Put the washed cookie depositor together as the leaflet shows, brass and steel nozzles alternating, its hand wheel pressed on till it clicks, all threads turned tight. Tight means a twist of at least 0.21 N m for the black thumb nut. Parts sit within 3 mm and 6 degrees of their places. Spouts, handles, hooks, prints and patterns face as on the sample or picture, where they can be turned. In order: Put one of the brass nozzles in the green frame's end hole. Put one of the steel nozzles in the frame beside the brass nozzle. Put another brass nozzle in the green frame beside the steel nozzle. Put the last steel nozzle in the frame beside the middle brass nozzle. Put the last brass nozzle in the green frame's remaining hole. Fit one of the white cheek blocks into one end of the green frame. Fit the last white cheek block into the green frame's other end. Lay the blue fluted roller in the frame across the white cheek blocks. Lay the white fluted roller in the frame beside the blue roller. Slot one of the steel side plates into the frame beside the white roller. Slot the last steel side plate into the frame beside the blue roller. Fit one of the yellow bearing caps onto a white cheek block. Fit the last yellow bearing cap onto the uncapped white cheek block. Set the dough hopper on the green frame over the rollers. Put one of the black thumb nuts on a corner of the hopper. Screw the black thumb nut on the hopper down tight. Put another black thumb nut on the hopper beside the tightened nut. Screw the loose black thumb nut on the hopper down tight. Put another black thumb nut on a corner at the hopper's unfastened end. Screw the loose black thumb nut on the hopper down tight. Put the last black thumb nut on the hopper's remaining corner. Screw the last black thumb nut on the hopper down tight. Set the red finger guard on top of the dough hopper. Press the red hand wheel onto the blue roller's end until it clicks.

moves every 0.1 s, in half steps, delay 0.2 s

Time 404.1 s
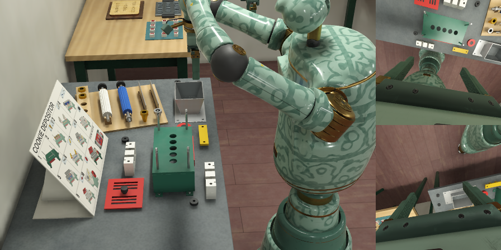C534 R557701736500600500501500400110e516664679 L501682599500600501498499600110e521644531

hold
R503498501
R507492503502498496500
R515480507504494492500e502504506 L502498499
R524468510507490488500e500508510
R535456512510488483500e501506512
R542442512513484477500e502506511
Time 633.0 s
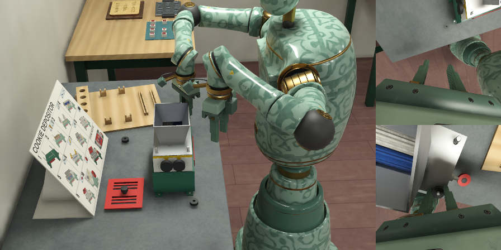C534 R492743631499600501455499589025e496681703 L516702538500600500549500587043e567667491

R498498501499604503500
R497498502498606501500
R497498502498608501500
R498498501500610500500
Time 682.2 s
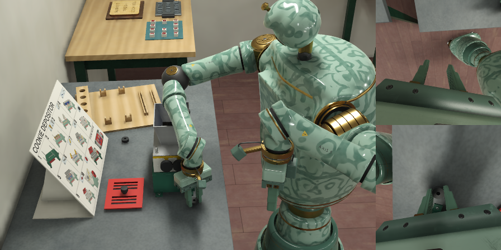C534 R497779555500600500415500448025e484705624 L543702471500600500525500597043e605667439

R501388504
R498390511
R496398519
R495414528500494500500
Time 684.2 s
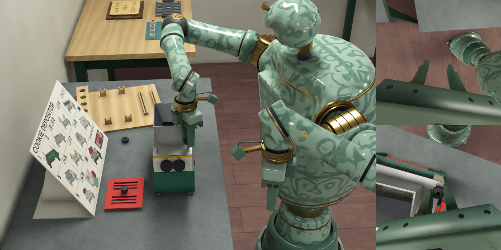C534 R493736575501600500553500415025e485669647 L543702471500600500525500597043e605667439

R499500503
R499506503499500503500
R501514502
R501516502501500502500
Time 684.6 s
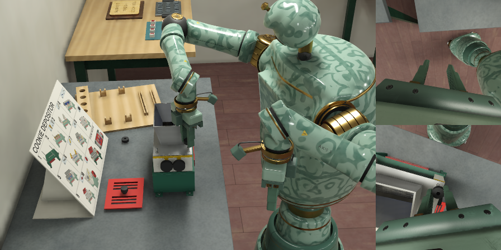C534 R493736575500600500552500415025e485669647 L543702471500600500525500597043e605667439

R500514500
R500510500
R500508500
hold
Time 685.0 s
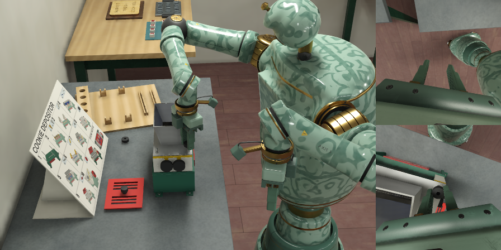C534 R493739576499600500552501415025e484671647 L543702471500600500525500597043e605667439

hold
R501500502
hold
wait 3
R501500502
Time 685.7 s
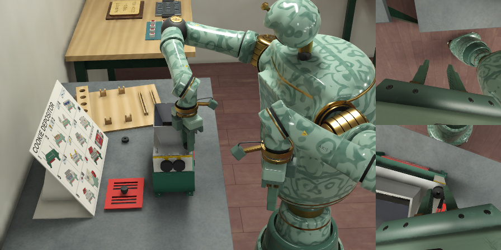C534 R493741576499600500552501415025e484672646 L543702471500600500525500597043e605667439

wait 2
R501506502
R501512502
R501512502
R501508502500508500500
R501506504500546500500
R501506504500588500500
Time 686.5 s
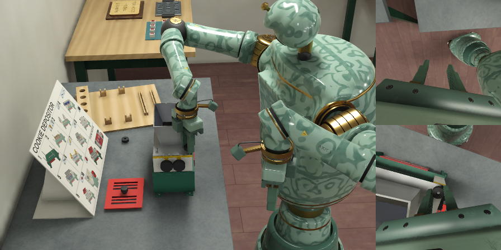C534 R493742575499600501553501415025e484672646 L543702471500600500525500597043e605667439

R501506504500608500500
R499506503500612500500
R499506503500612500500
R499506503500612500500
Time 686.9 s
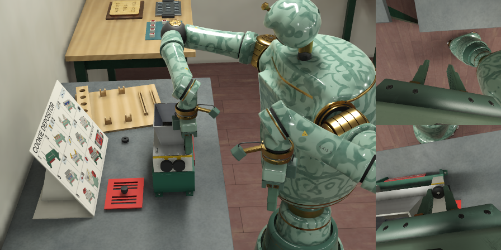C534 R493742575499600500501500400025e484675647 L543702471500600500525500597043e605667439

R499506503500612500500
R499506503500612500500e499536506
R499506503500612500500
R499506503500612500500
